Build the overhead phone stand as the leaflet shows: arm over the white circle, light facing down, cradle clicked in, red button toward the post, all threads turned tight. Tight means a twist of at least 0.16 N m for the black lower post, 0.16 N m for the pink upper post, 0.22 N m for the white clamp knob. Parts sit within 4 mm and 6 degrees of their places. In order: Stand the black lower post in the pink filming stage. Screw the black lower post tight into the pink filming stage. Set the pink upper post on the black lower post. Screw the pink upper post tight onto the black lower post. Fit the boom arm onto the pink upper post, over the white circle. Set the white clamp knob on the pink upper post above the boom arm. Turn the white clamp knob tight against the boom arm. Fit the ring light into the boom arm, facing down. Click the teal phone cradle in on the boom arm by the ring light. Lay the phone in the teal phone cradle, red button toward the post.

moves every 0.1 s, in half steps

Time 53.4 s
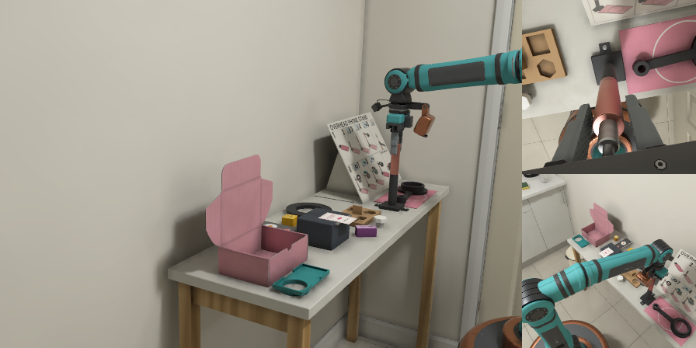C514 R613593706500600500550500587040

hold
R500498500499492498500
R500496500500456500500
R500498500500414500500
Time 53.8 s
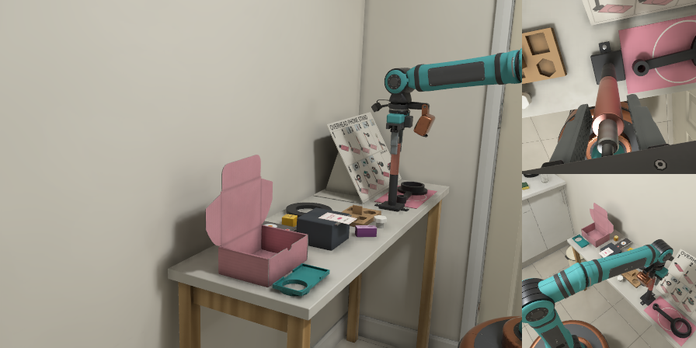C514 R613593706500600500546500589040

R502498499500380500500
R504498499500366500500
R502498500500360500500
R502498498500360500500
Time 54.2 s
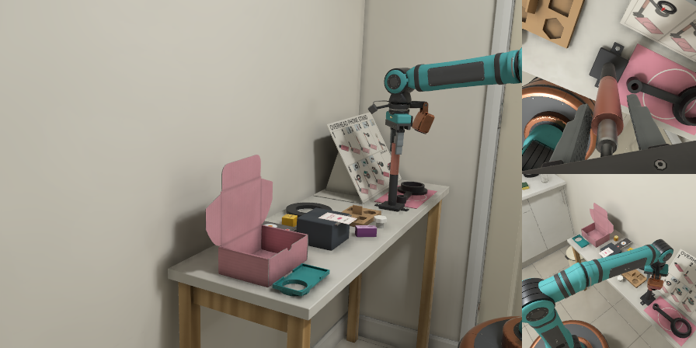C514 R613593706500600500479500598040

R502498498500358500500
R501498498502358501500
R501498498502358501500
R501496499501360501500
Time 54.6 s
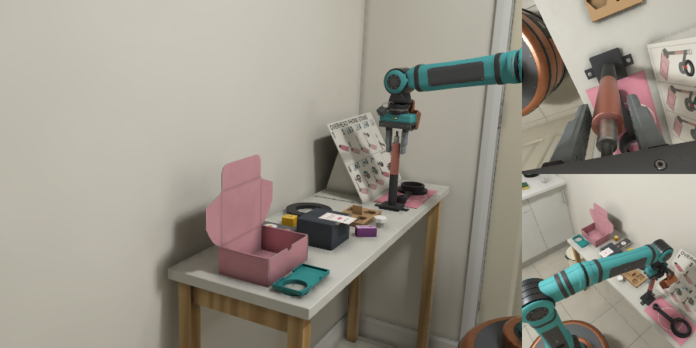C514 R613593706500600500422500563040

R502496499500360500500
R502496499500360500500
R502498500500358500500
R502498498500358500500
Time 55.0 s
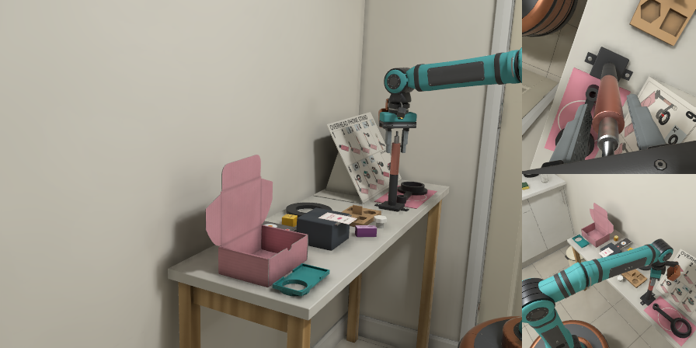C514 R613593706500600500402500480040

R502498498500358500500
R503498499499360502500
R501498498499360502500
R501498499499360501500
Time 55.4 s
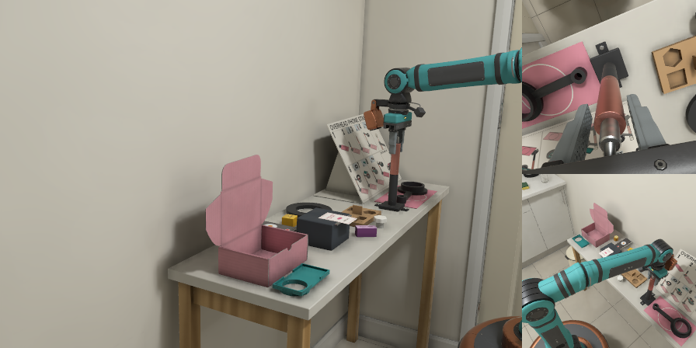C514 R613593706500600500444500417040

R502498499500360500500
R502498499500358500500
R502498500500358500500
R502498498500358500500
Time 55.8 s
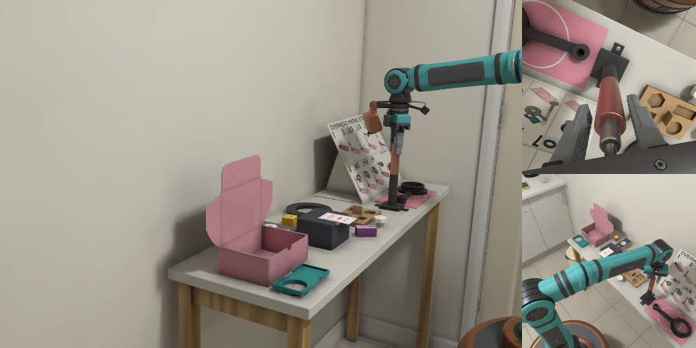C514 R613593706500600500509500400040

R502498498500360500500
R501498498500360500500
R501498498500360500500
R501498499500360500500
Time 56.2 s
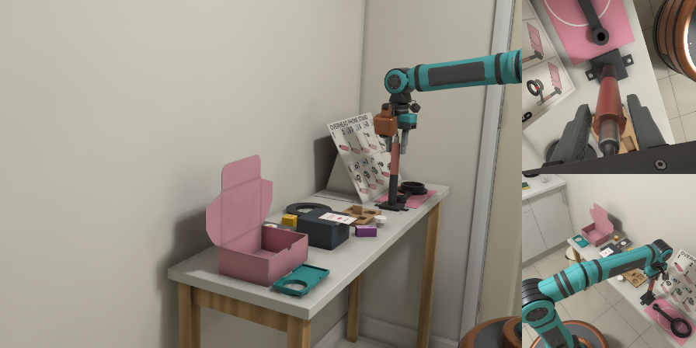C514 R613593706500600500582500443040

R502498499500358500500
R502496499500358500500
R502496500500358500500
R502496500500366500500
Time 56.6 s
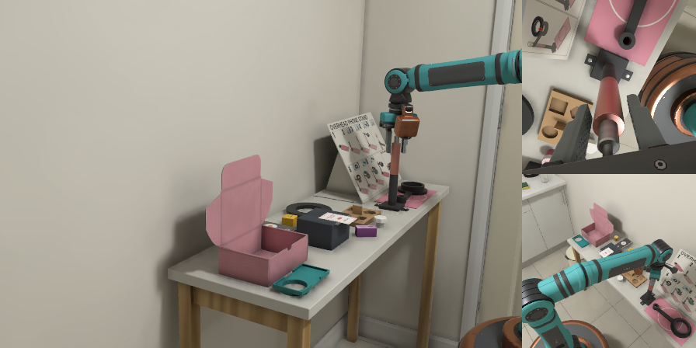C514 R613593706500600500599500517040

R502498500500402500500
hold
hold
R501498498500496500481
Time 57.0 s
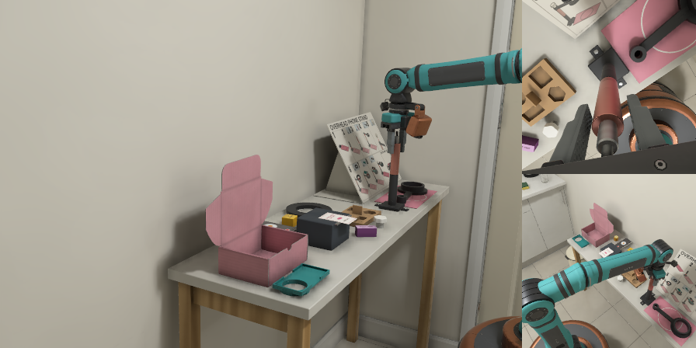C514 R613593706500600500583500556040

hold
hold
hold
hold
hold
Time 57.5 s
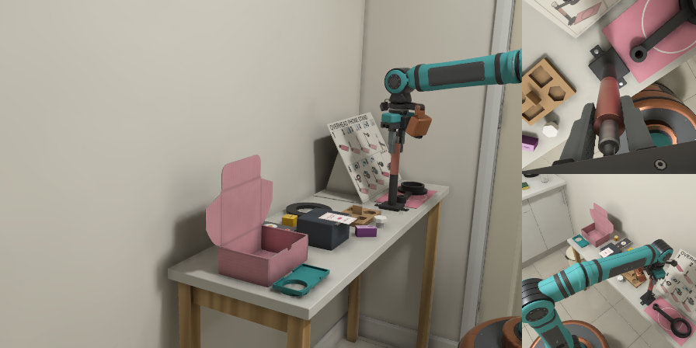C514 R613593706500600500582500557027

R503498499500542500490
R503498499500586500500
R503498499500624500500
R503498499500638500500
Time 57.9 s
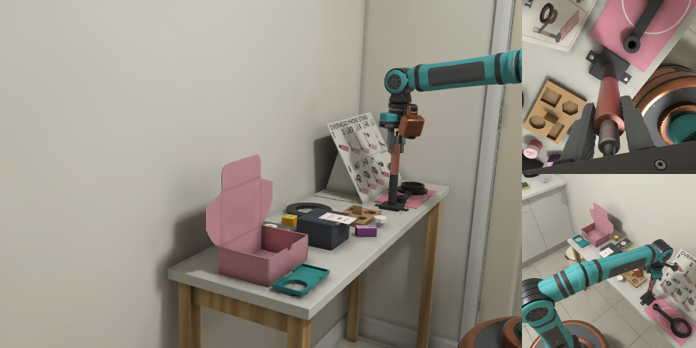C514 R613593706500600500599500516027

R502498499500640500500
R502498498500640500500
R502498500500640500500
R502498499500642500500
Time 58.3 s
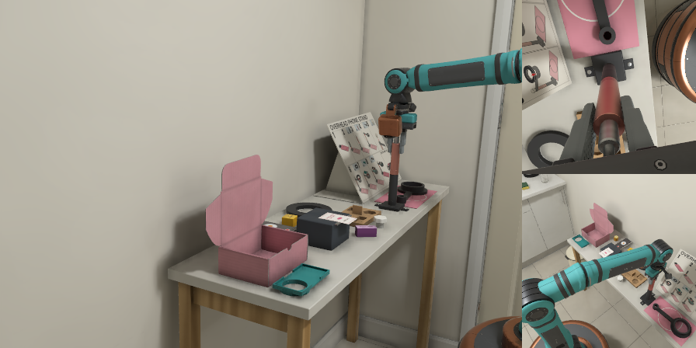C514 R613593706500600500582500442027

R502498499500642500500
R502498499500642500500
R501498498500640500500
R500498500500640500500
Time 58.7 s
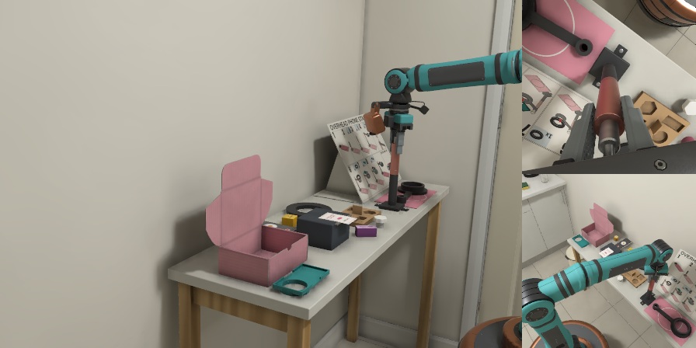C514 R613593705500600500517500402027

R500498500500640500500
R500498500500642500500
R500498500500642500500
R500498500500642500500
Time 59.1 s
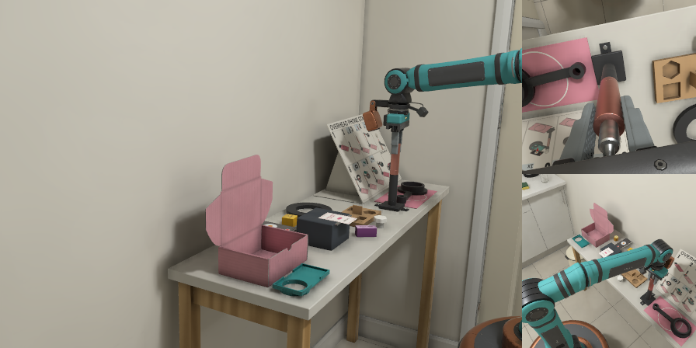C514 R613593705500600500443500418027

R501498502500640500500
R501498502500640500500
R502498501500640500500
R502498501500642500500
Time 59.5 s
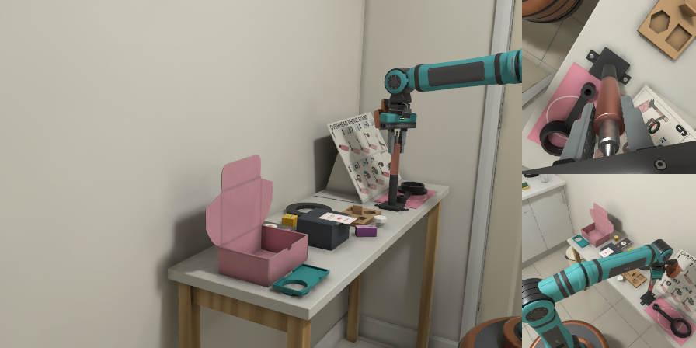C514 R613593705500600500402500481027

R501498502500642500500
R502498502500642500500
R502498502500642500500
R502498501502642499500
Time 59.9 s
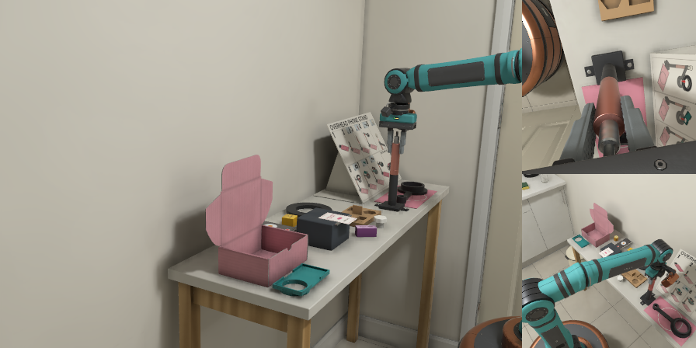C514 R613593705500600500417500556027

R503498501502640499500
R503498500500640500500
R503498503500640500500
R504498502501642498500
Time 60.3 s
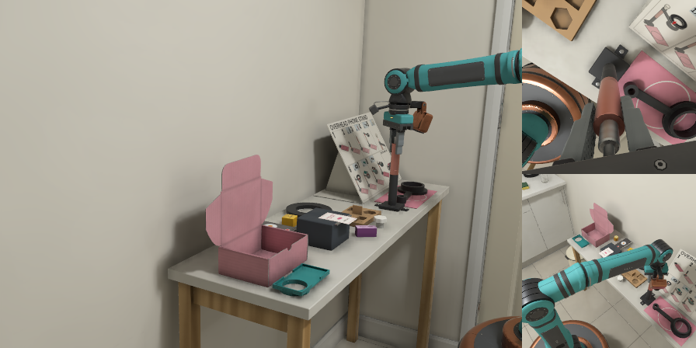C514 R613593705500600500480500598027

R504498501501642498500
R504498500500634500500
R504498500500598500500
R504498501500556500513
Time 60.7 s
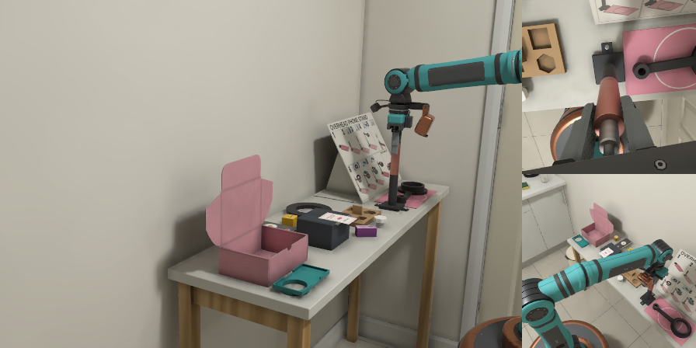C514 R613593705500600500546500589028

hold
hold
hold
R501498497500492500500
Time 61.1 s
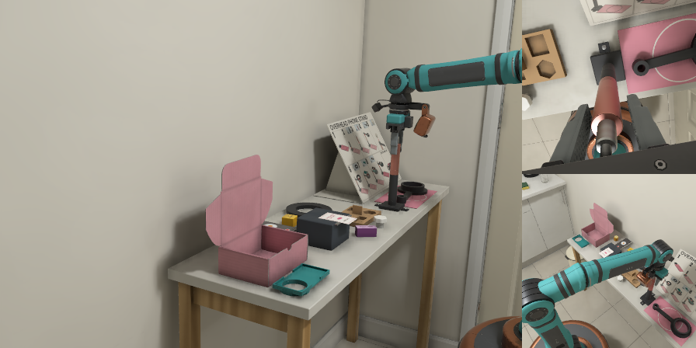C514 R613593706500600500550500586040

R501498497500458500500
R501498497500420500500
R502498499500388500500
R502498499500374500500
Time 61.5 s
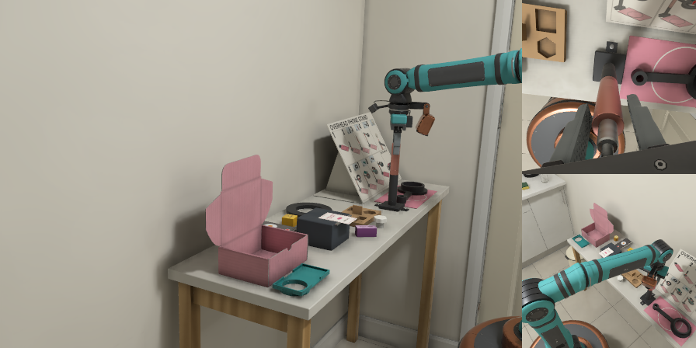C514 R613593706500600500519500598040

R502498500500370500500
R502498500502368500500
R500496498502368500500
R501496498502368501500
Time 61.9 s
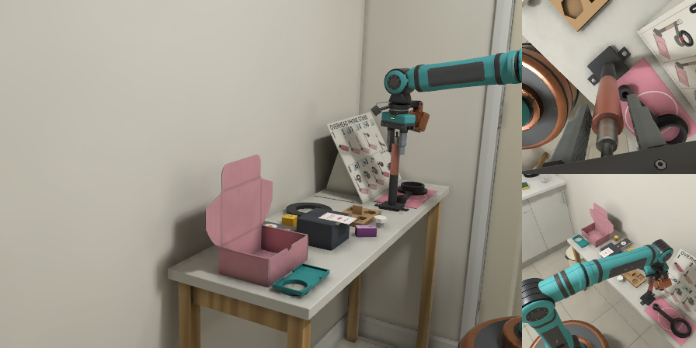C514 R613593706500600500442500581040

R501496498500368500500
R501498498500368500500
R502498499500368500500
R502498499500368500500
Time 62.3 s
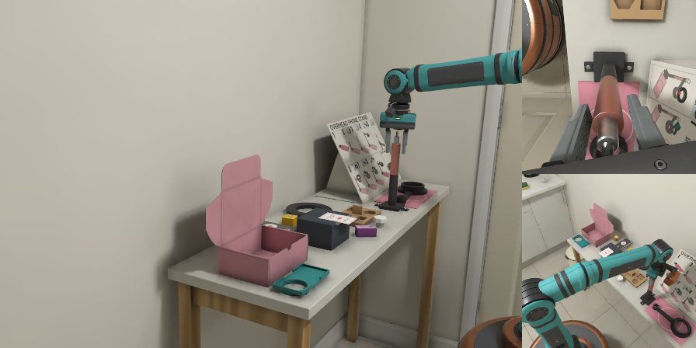C514 R613593706500600500405500531040

R502498499500368500500
R502498500500376500500
R502498498500410502500
R502498499500448502500
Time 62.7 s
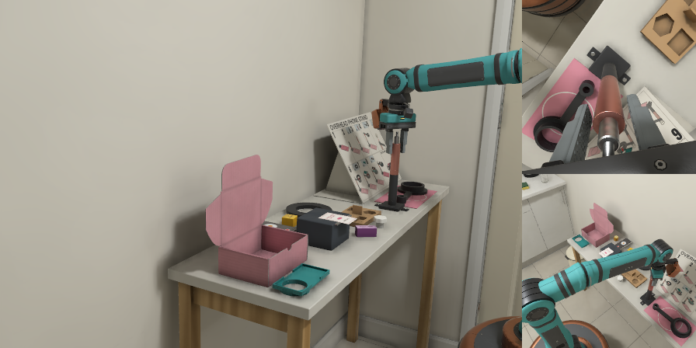C514 R613593706500600500408500460040

hold
R503498499500494500481
R501498498500500500500
hold
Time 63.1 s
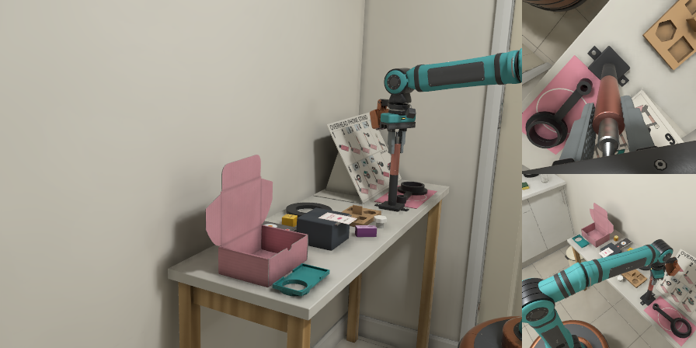C514 R613593706500600500410500456027

hold
R503498499500508500500
R503498499500542500500
R503498499500582500490
R503498499500614500500
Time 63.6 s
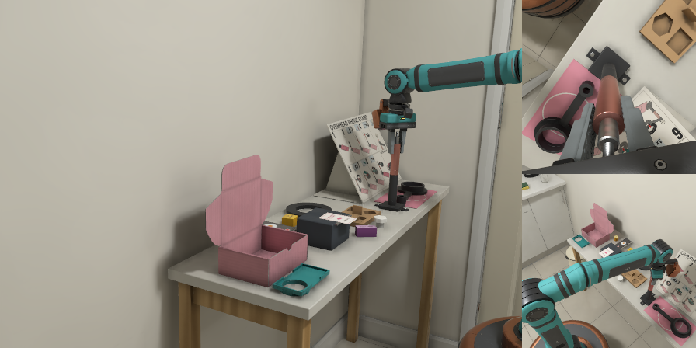C514 R613593706500600500404500472027

R502498499500628500500
R502498500500632500500
R502498500500632500500
R502498500500634500500
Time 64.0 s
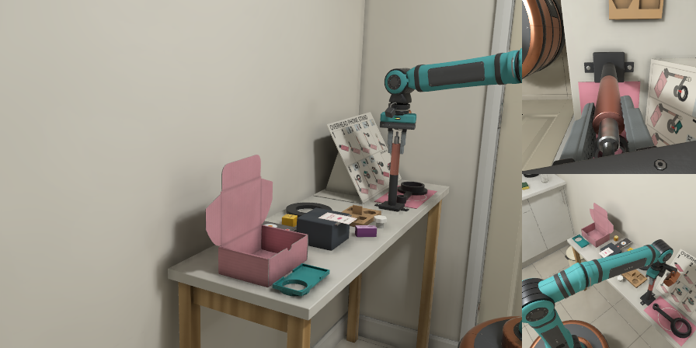C514 R613593706500600500406500533027

R502498499500634500500
R502498499500634500500
R500498500500628500500
R500498500500594500500
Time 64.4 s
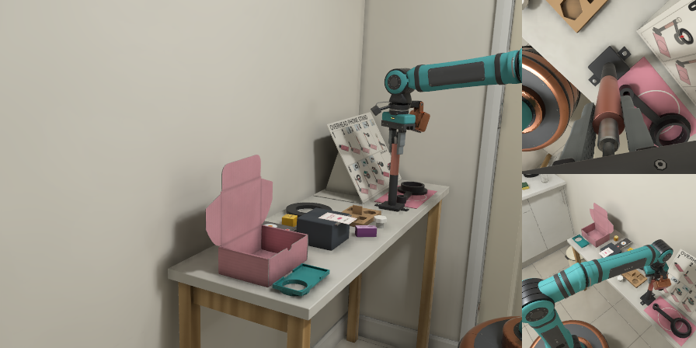C514 R613593705500600500460500592027

hold
R500498500500522500500
hold
hold
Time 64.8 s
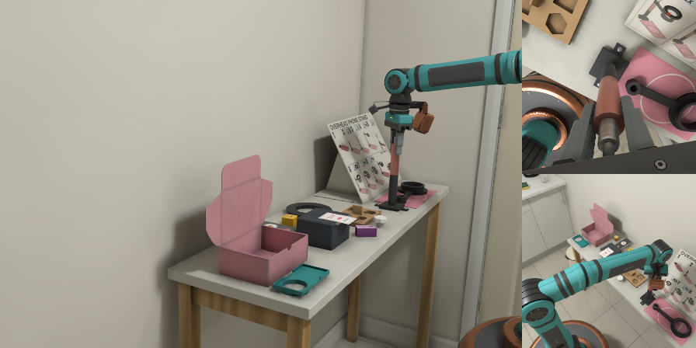C514 R613593705500600500481500598027

hold
R502498500500502500519
hold
hold
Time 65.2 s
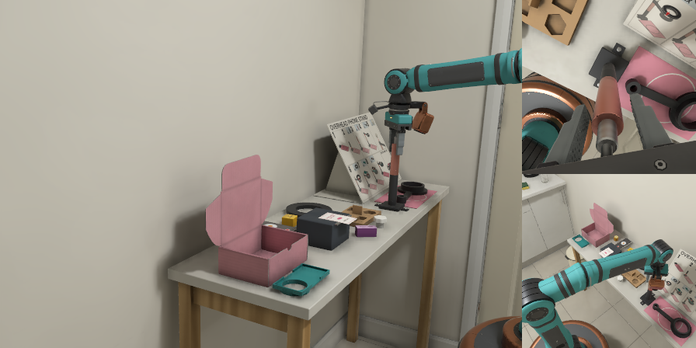C514 R613593706500600500482500598046

hold
R502490498
R500478498
R500454498
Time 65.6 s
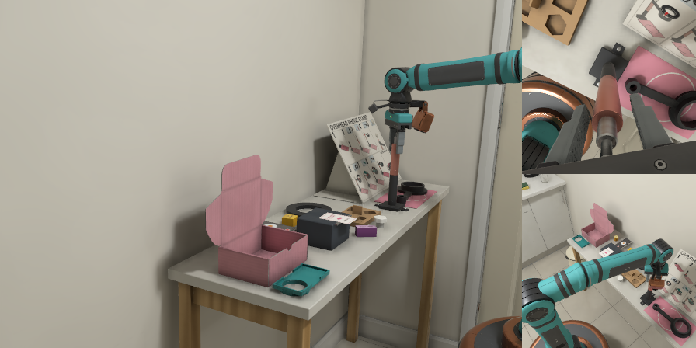C514 R613592706500600500482500598046

R502428498
R502406498
R502394498500496500500
R520414504500486500500
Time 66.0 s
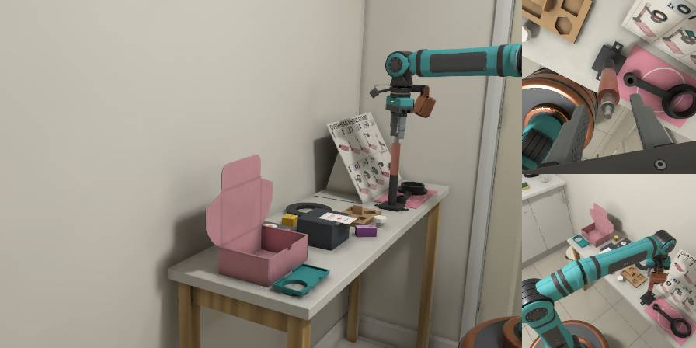C514 R613578706500600500482500598046

R552454514500468500500
R584508531500454500500
R599556549500446500500
R588586572500446500500
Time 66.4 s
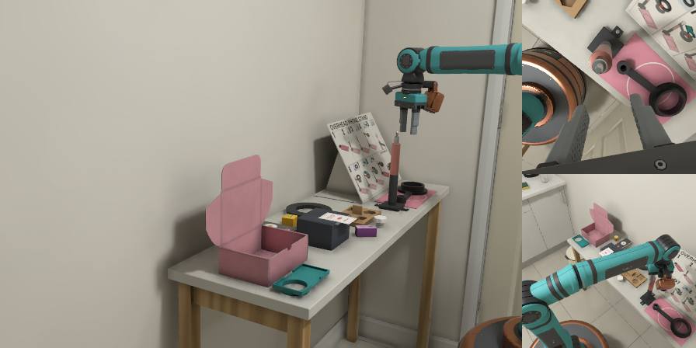C514 R625579711500600500459500591046

R567600596502448501500
R542610608502448501500
R526622606503446499500
R514638590501446498500
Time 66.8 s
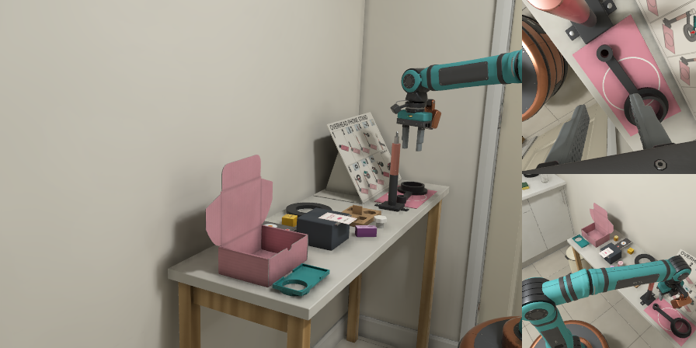C514 R632596727499600500434500575046

R509652566501446498500
R504652542501450499500
R503644524503454500500
R502616512503464500500
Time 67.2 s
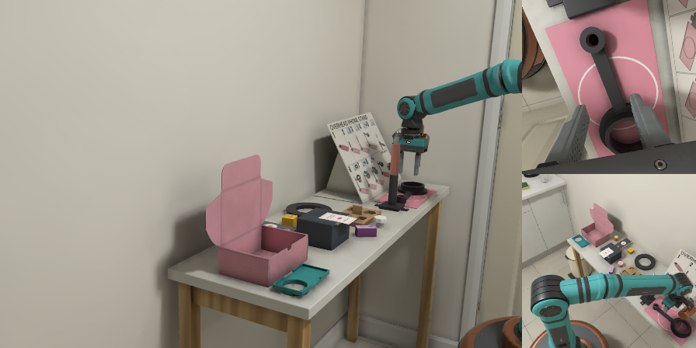C514 R632620734500600500416500555046

R501584504501474502500
R500550500500484500500
hold
R501508497
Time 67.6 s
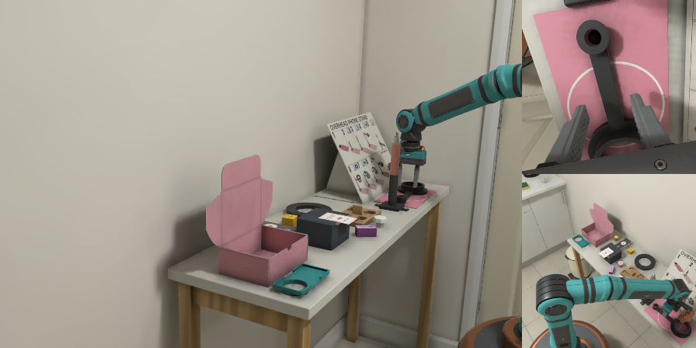C514 R632629735500600500411500546046

hold
hold
hold
R499506498
R499518498
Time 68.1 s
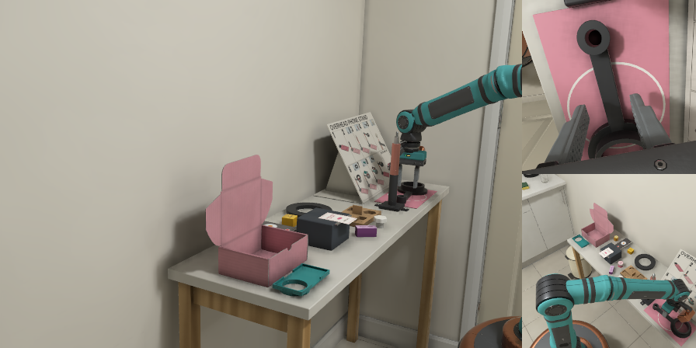C514 R632630735500600500411500546046

R499536498
R501548497
R501548497
R501538497
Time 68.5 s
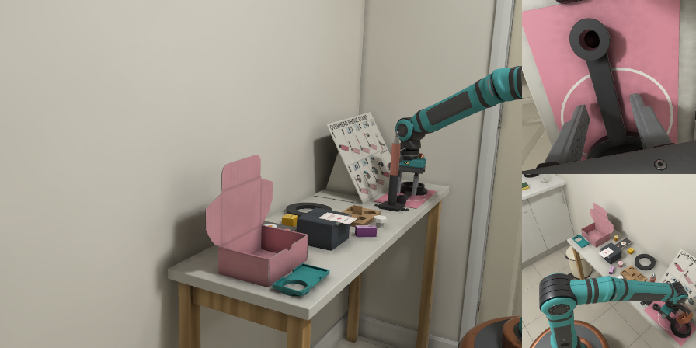C514 R632637735500600500411500546046

R502524499
R502510499501500502469
hold
hold
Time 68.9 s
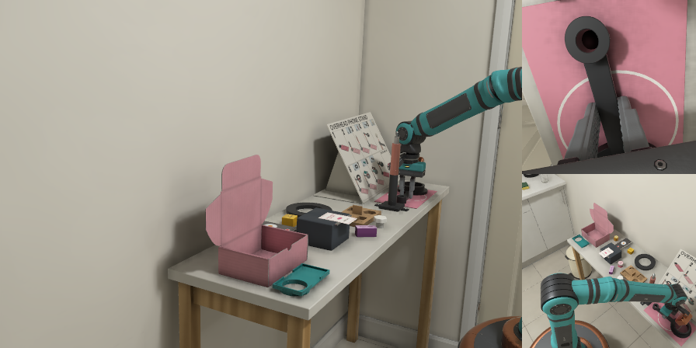C514 R632639735500600500411500546021

hold
R499496498500500500490
R499486498500500500490
R500470500500500500490
R502442499
R502414499502502499500
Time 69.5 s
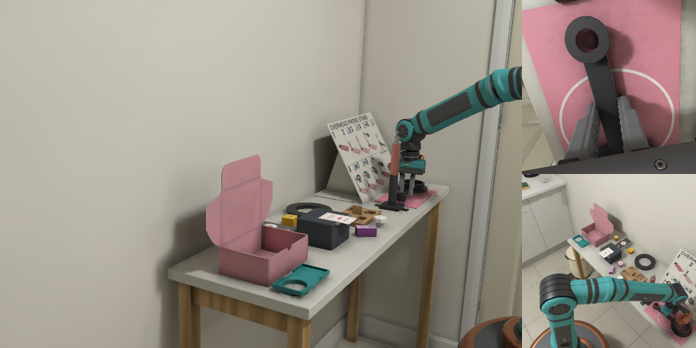C514 R632636735500600500411500546021

R502382499
R501358497
R501344497500502500500
R499340498
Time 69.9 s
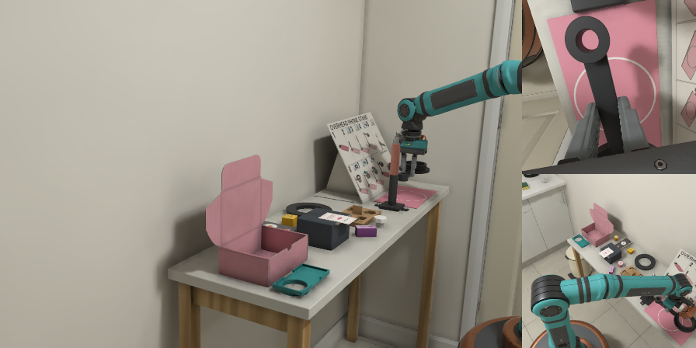C514 R632616734500600500412500547021

R499338498
R498338496500502500500
R495338491
R491340484500502500500
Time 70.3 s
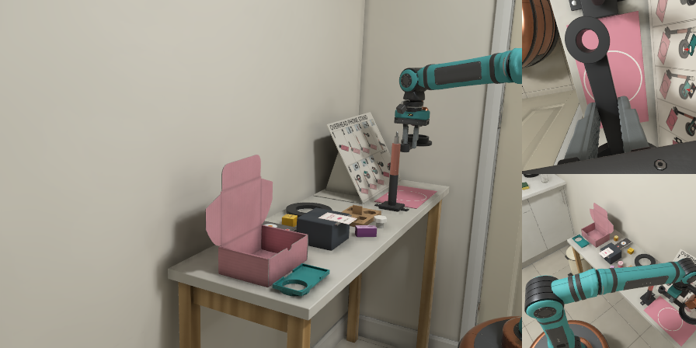C514 R632591734500600500413500548021

R477352467500502500500
R463372450
R450420432500502500500
R447470427
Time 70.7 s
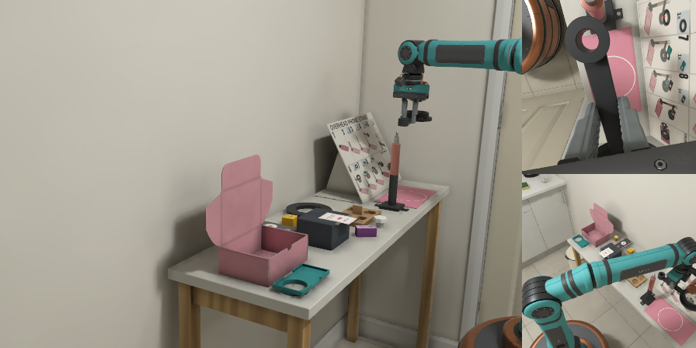C514 R627570728500600500413500549021

R459510443
R476526465
R492522486
hold
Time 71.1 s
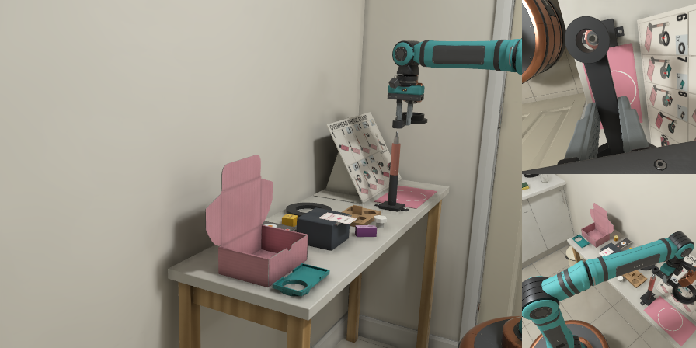C514 R621572721500600500413500550021

hold
hold
hold
R502506499
R502514499
